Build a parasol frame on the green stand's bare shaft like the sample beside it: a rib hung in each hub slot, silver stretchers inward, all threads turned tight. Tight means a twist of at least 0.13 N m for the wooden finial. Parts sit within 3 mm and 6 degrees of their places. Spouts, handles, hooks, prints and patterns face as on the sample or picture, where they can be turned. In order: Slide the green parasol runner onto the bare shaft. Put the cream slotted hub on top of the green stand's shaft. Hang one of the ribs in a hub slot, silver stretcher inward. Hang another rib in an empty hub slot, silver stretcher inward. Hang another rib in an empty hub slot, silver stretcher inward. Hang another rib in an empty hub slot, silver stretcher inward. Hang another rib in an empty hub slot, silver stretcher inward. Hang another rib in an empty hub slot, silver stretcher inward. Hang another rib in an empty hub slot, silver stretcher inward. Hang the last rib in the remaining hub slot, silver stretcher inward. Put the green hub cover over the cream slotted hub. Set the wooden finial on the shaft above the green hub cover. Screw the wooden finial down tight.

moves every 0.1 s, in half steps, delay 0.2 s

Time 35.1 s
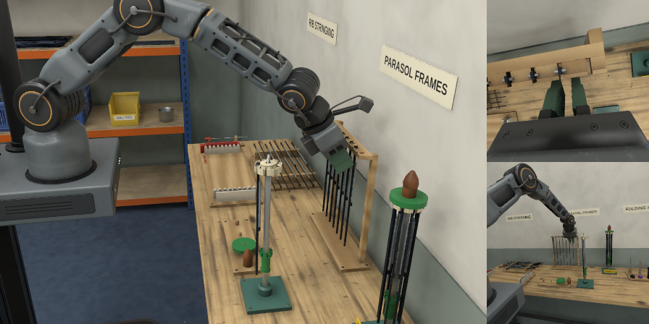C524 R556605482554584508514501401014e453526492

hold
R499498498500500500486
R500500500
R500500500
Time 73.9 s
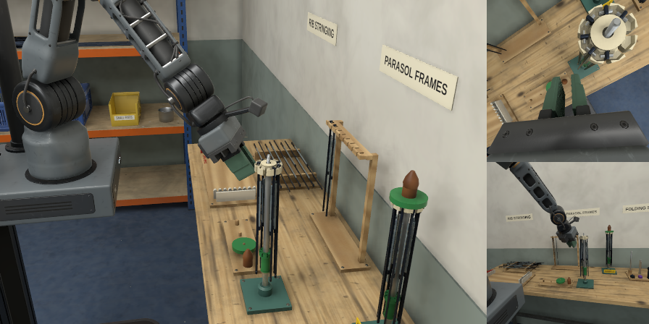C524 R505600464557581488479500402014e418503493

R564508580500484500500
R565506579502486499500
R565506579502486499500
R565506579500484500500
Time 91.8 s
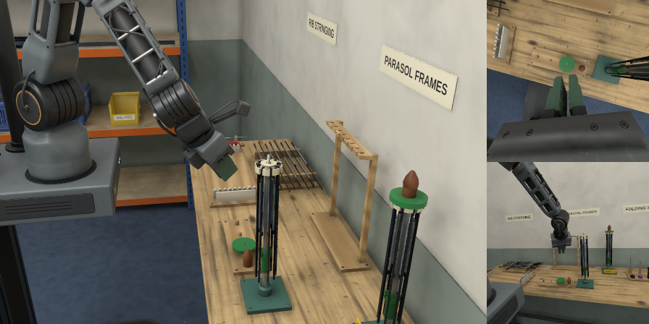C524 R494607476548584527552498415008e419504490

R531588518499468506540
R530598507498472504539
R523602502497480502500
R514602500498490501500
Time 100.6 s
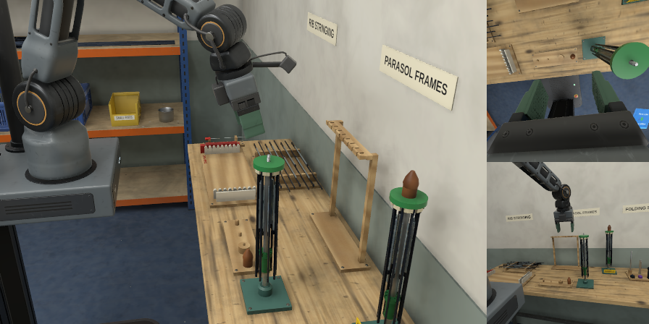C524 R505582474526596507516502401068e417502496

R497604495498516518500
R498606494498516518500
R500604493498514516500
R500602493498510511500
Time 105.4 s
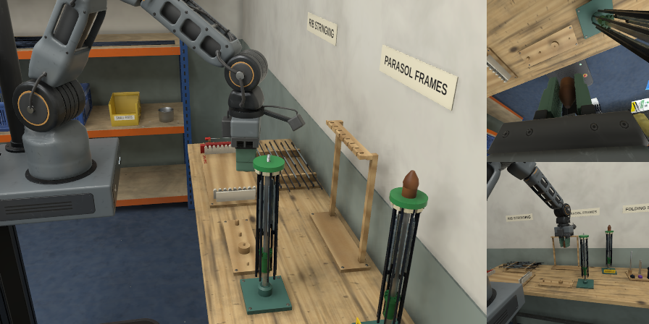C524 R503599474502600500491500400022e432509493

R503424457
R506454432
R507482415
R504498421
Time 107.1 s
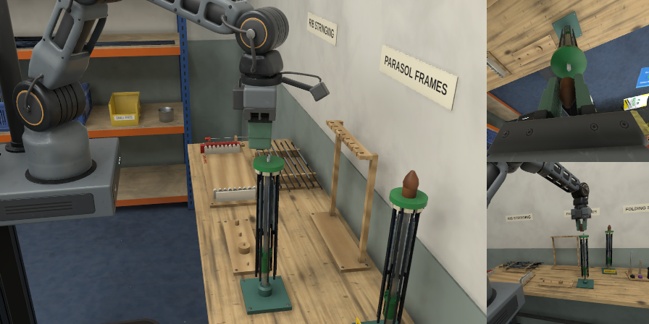C524 R510580450501600500491500400022e434512485

R506510498
R502510499
R500510500
R500508500
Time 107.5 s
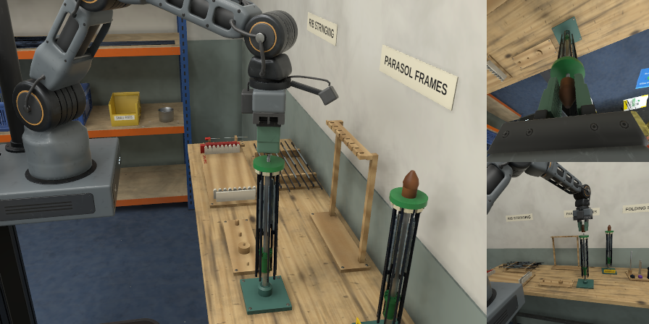C524 R513582449501600500491500400022e437515484

hold
hold
hold
R500500500501460502500
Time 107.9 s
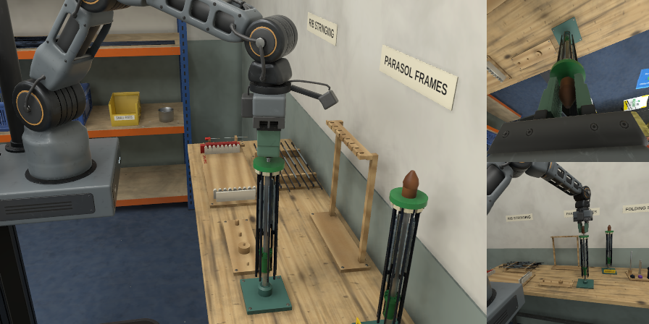C524 R513583449501600500491500400022e437515483

R500500500501420502500
R500500500500408500500
R500500500500408500500
R500500500500408500500
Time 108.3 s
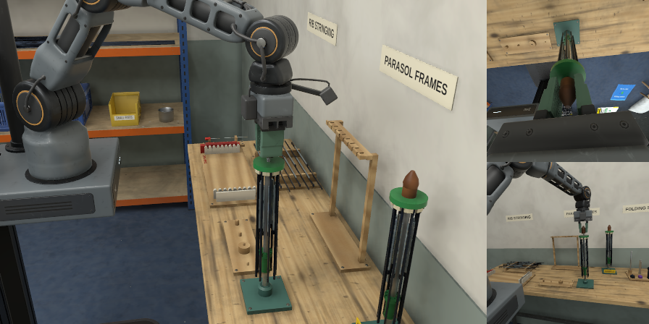C524 R513583449501600500521500402022e438515483

R500500500501408502500
R500500500501408502500
R500500500500406500500
R500500500500406500500
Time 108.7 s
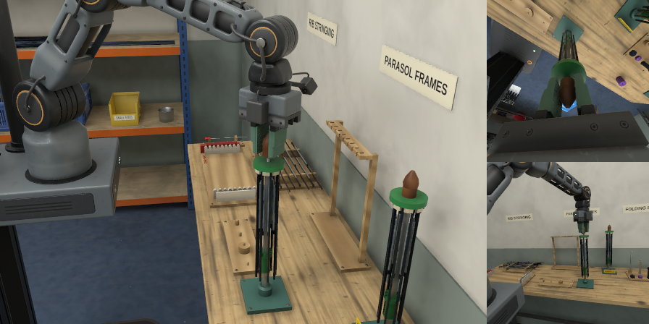C524 R513583449501600500585499447022e438515483

R500498500501406502500
R501500502501406502500
R501502502500414500500
R500506500500446500500
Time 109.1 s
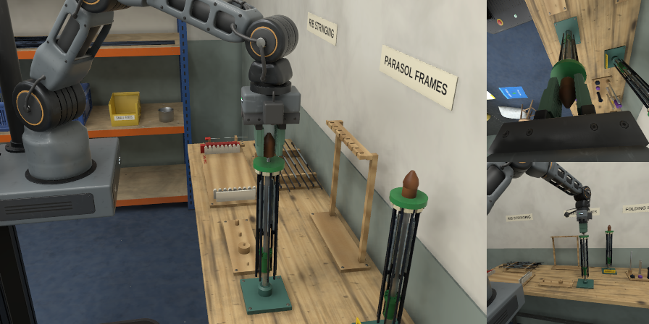C524 R513583448501600500599499516022e438515483

R500512500500488500500
R500510500500540500500
R500504500500580500500
R499500503500598500500
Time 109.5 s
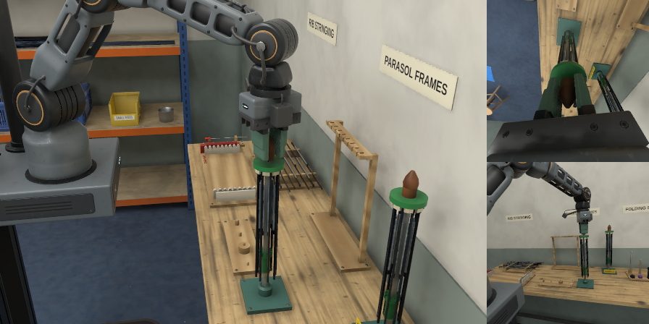C524 R513585448501600500591499542022e438515483

R499500503500600500500
R501500502499600498500
R501500502499600498500
R501500502499600498500
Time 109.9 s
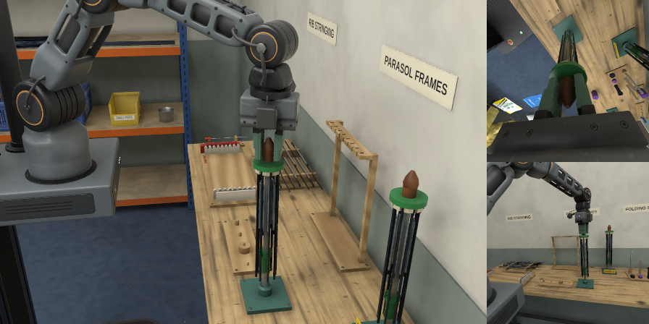C524 R513585448501600500598499479022e438515483

R501500502499600498500
R501500502499600498500
R501500502499600498500
R503500501497600499500
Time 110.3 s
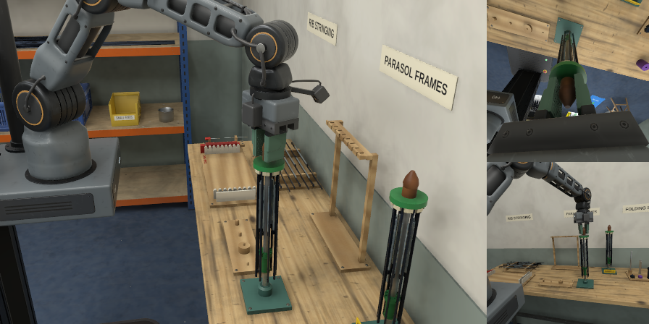C524 R513585448501600501548500412022e438515483

R503500501497592499500
R503500501497558499500
hold
hold
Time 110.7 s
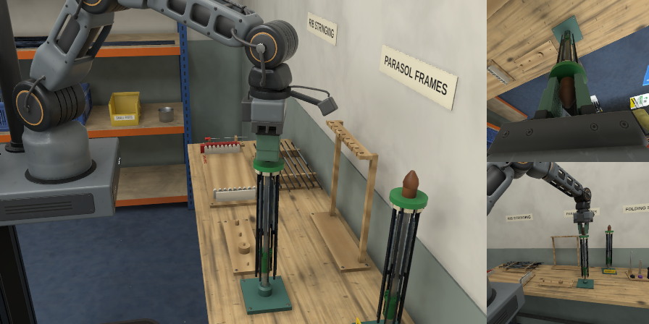C524 R513585449501600501480501402022e438515483

hold
R502500499497498499510
R502500499499498498508
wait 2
R501500502498500501500
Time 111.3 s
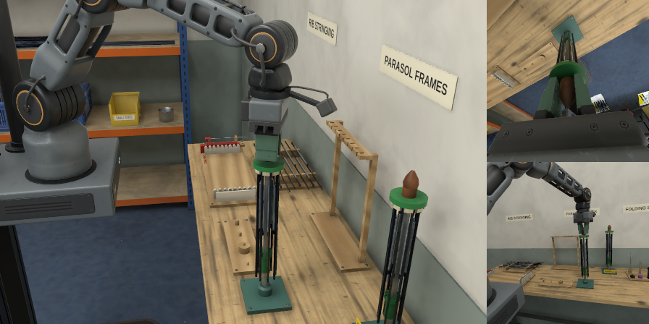C524 R513585449501600501477501403022e438515483

hold
R500500500500474500500
R499500498500430500500
R499498498500402500500
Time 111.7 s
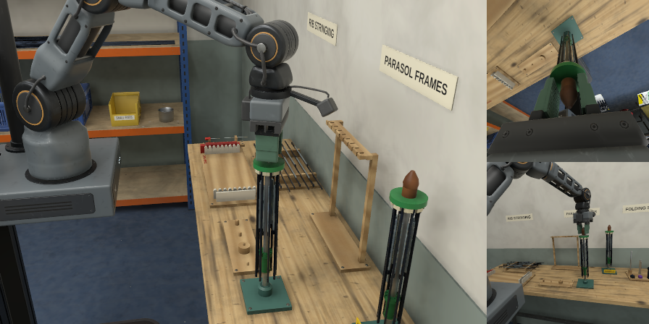C524 R513585449501600500477500403030e438515483

R500500500500394500500
R500500500501392502500
R500500500501392502500
R500500500500390500500
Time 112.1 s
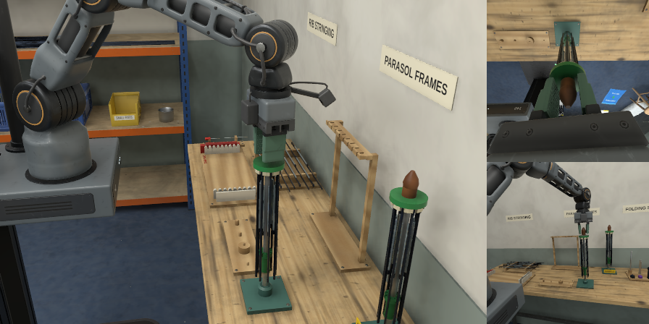C524 R513585449501600500541499409030e438515483

R500500500500392500500
R500500500501392502500
R500500500501392502500
R500500500500392500500
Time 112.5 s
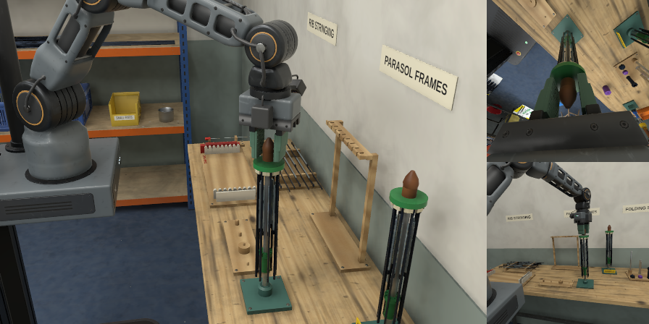C524 R513585449501600500595499470030e438515483

R500500500500390500500
R500500500500390500500
R500500500501392502500
R500498500501392502500
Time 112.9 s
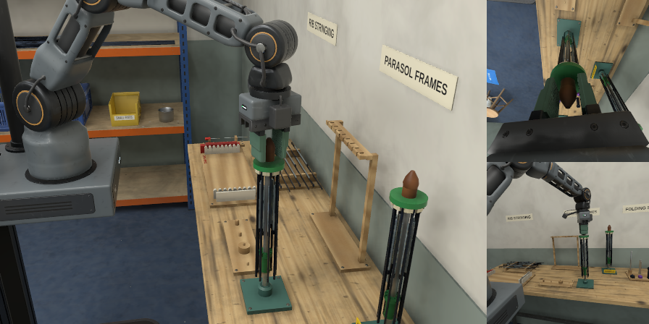C524 R513585449501600500591499541030e438515483

R500500500500392500500
R500500500500390500500
R500500500500390500500
R500500500500392500500
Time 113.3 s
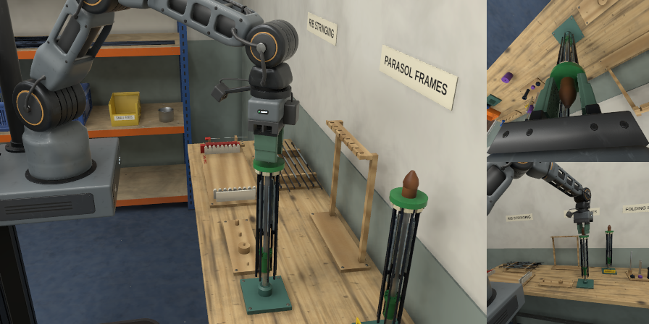C524 R513585448501600500521499598030e438515483

R500500500501392502500
R500500500499392503500
R500500500500392500500
R500500500500392500500
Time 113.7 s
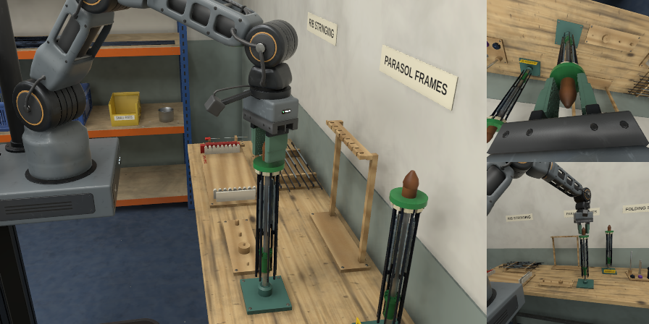C524 R513585448501600501441500581030e438515483

R500500500500392500500
R501500502500390500500
R500500500500390500500
R500500500501392502500
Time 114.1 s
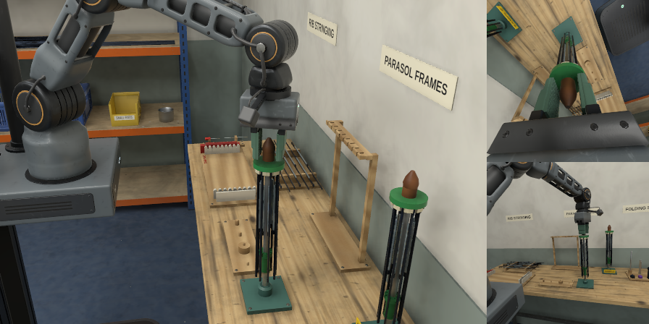C524 R513585448501600500401501511030e438515483

R500500500501392502500
R500500500500416500500
R498500501500460500500
hold
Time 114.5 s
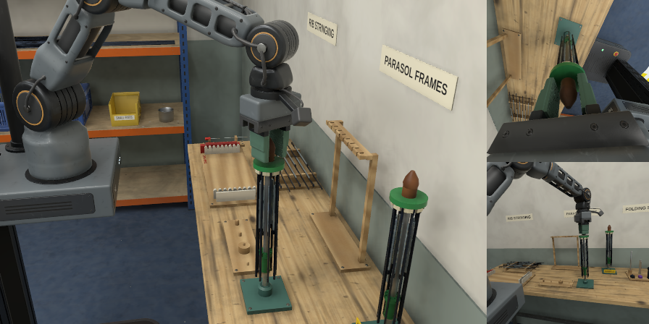C524 R513585449501600501425501433030e438515483

R500500500
R500500500500500500488
hold
hold
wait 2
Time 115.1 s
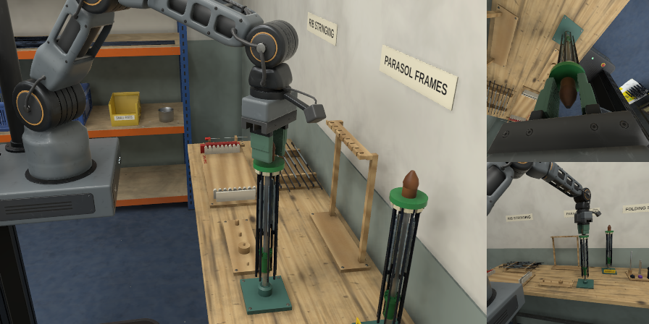C524 R513585449501600500439501421030e438515483

hold
hold
R500498500500502500495
R500498500499526498500
R500500500499570498500
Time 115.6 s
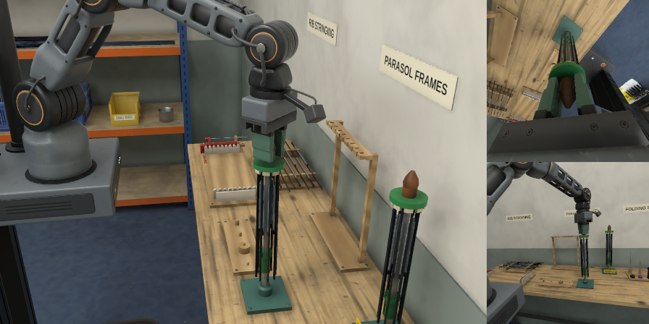C524 R513585449501600500439501421023e438515483

R500500500500598500500
R500500500500606500500
R500500500499608498500
R500500500499608498500
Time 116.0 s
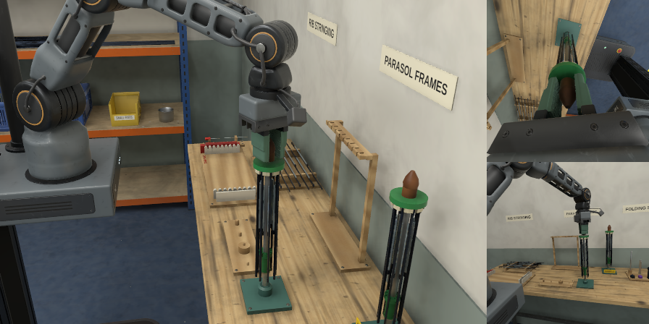C524 R513585449501600500415501448023e438515483

R500500500499610498500
R500500500499610498500
R500500500499608498500
R500500500499608498500
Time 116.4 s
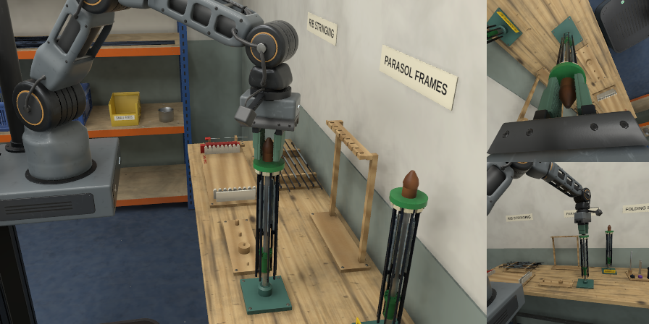C524 R513585449501600500407501538023e438515483

R500500500499608498500
R500500500499610498500
R500500500499610498500
R500500500499608498500
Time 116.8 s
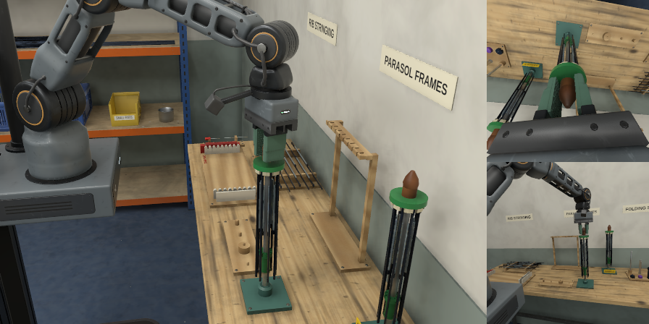C524 R513586449501600500465500594023e438515483

R500500500499608498500
R500500500499608498500
R498500501500608500500
R498500501500610500500
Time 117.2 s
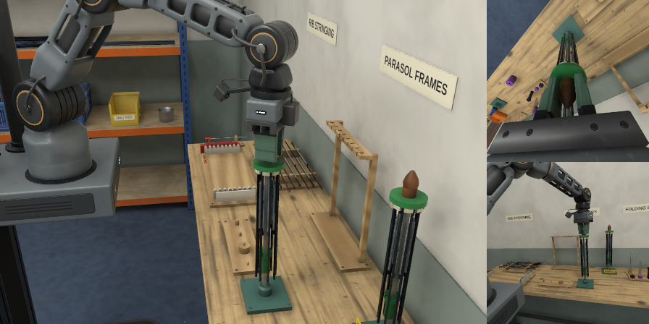C524 R513586448501600500547499589023e438515483

R498500501500610500500
R500500500500608500500
R500500500500608500500
R501500502499608498500
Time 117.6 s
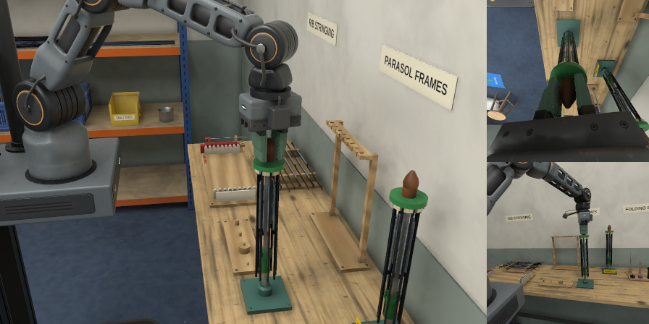C524 R513586448501600500597499525023e438515483

R501500502499608498500
R501500502499610498500
R501500502499610498500
R501500502499608498500
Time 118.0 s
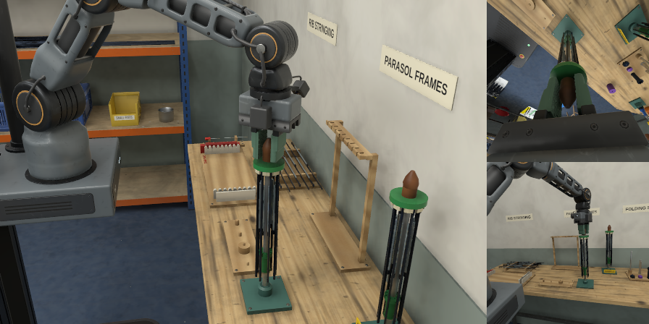C524 R513586448501600500584499445023e438515483

R500500500499608498500
R500500500499608498500
R500500500497584499500
R500500500498540501500
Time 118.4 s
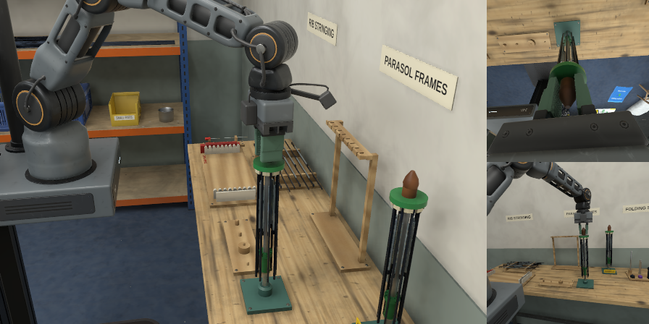C524 R513586449501600501515501401023e438515483

R500500500500510500500
hold
hold
R500500500500500500510
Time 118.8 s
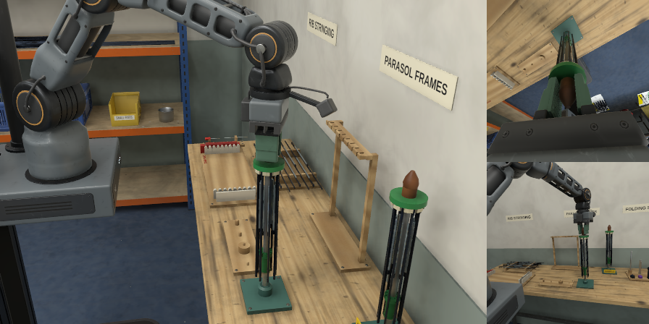C524 R513586449501600500477501403023e438515483

R501500502500500500508
hold
hold
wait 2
R499500498500474500500
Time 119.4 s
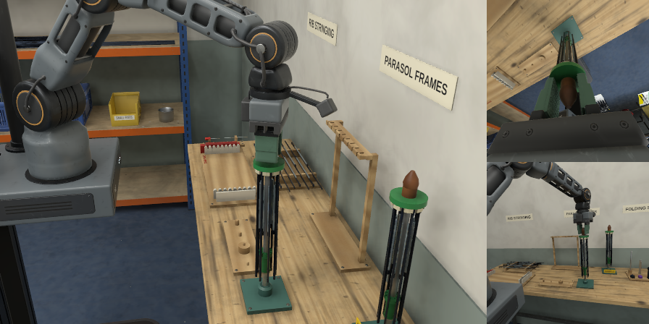C524 R513586449501600500476501403031e438515483

R499500498500430500500
R500500500500402500500
R500500500500392500500
R500500500501390502500
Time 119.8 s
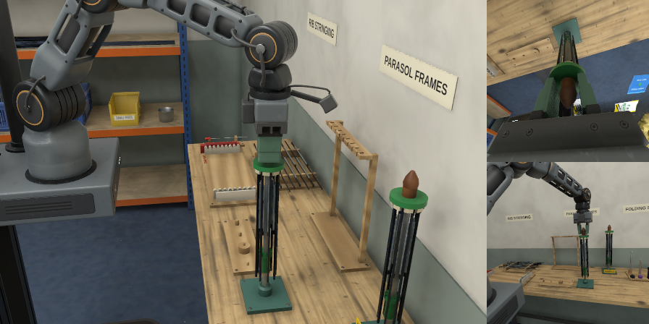C524 R513586449501600500511500401031e438515483

R500500500501390502500
R500500500500392500500
R500500500500392500500
R500500500500392500500
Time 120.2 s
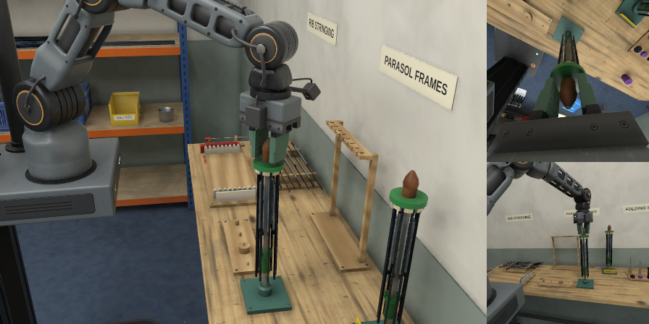C524 R513586449501600501575500434031e438515483

R502500499500390500500
R500500500501390502500
R500500500501392502500
R500500500500392500500
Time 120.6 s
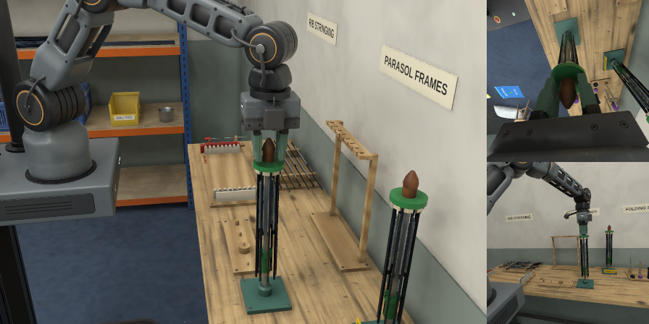C524 R513586449501600500598499522031e438515483

R500500500500392500500
R500500500500392500500
R500500500500392500500
R500498500498390501500
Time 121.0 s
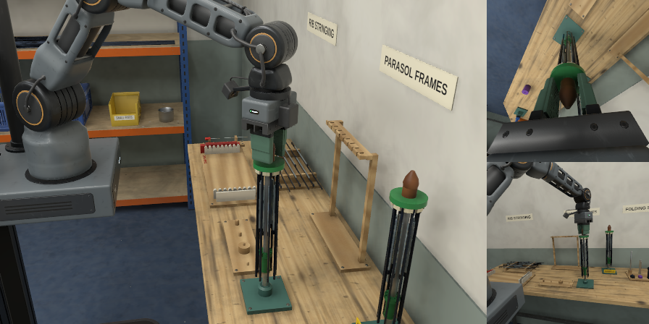C524 R513586449501600500550499587031e438515483

R500498500498392501500
R500500500501392502500
R500500500501392502500
R500500500500392500500
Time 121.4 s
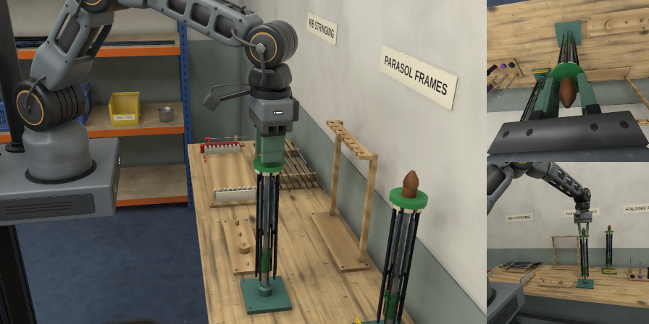C524 R513586449501600500469500595031e438515483

R500500500500390500500
R500500500501392502500
R500500500501392502500
R500500500500392500500
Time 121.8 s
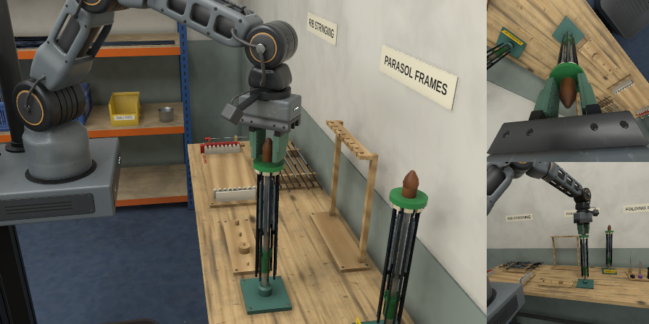C524 R513586449501600500413501550031e438515483

R500500500500392500500
R500500500500390500500
R500500500500392500500
R500500500500418500500
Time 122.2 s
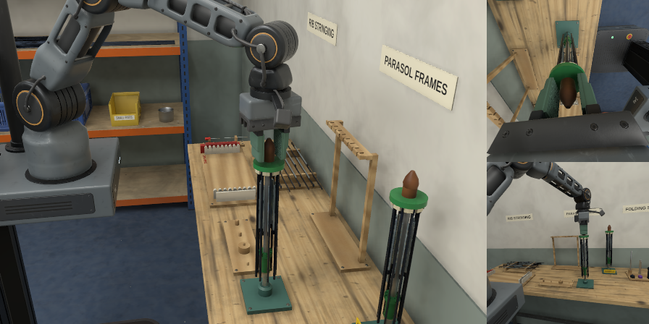C524 R513586448501600500409501459031e438515483

R500500500500460500500
hold
hold
R500500500500502500487
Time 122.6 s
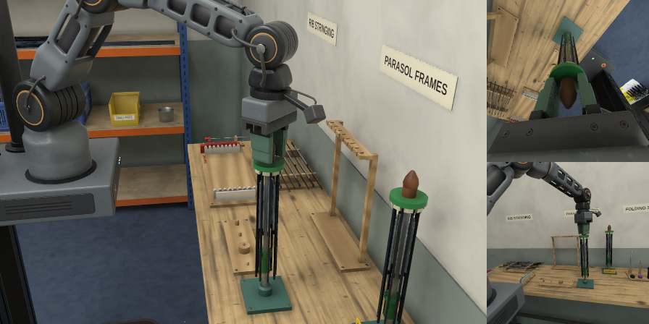C524 R513586448501600500439501421031e438515483

hold
R500500500500500500500
hold
hold
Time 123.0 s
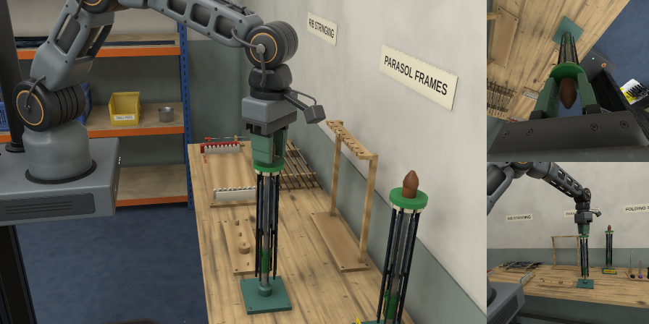C524 R513586448501600500438501422026e438515483

hold
R500500500500524500500
R500500500500570500500
R500500500500600500500
R500500500500606500500
